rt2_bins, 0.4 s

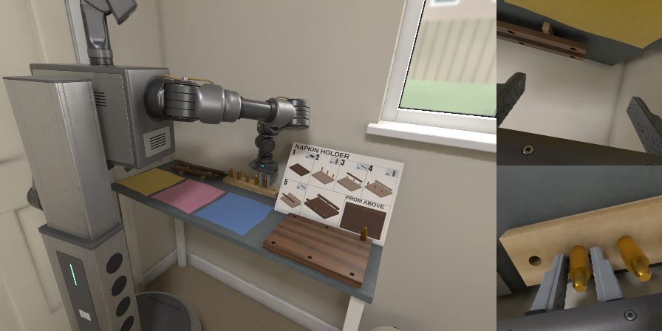R 520 -390 41, 12 -3 -99, 20 98 -1, 26. L 424 187 116, 85 -15 -50, 14 99 -6, 110. Base. Camera -560 -684 576, 88 31 -37, 35 -94 3

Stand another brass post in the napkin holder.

0 128 129 131 128 128 128 254 128 128 128 128 128 128 0 128 128 128
